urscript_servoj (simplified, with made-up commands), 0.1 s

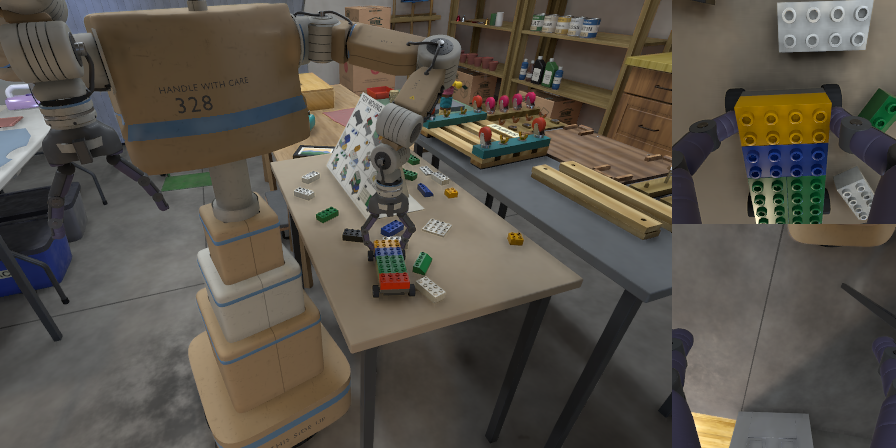R joints -42 144 58 126 -67 29 85, 319 -261 306, 0 0 -100, 0 100 0, 126, tips 0 -74 146, 0 74 147. L joints 83 39 -113 107 -65 -14 37, 332 274 49, 1 0 -100, 50 87 1, 58, tips 0 37 145, 0 -37 146. Torso joints 531. Base. Camera 934 -205 604, -73 41 -54, 50 86 -3
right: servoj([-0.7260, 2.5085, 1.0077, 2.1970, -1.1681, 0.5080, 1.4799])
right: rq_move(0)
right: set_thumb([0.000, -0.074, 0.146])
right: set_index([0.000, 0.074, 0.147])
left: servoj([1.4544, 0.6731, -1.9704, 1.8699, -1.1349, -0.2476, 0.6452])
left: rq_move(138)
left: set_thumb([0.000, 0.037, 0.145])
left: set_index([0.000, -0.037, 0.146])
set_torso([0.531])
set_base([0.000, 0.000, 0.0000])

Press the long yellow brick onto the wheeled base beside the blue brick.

right: servoj([-0.7250, 2.5081, 1.0082, 2.1983, -1.1683, 0.5084, 1.4808])
left: servoj([1.4554, 0.6746, -1.9700, 1.8736, -1.1376, -0.2473, 0.6467])
left: rq_move(129)
left: set_thumb([0.000, 0.041, 0.145])
left: set_index([0.000, -0.040, 0.146])
set_base([0.000, 0.000, 0.0004])
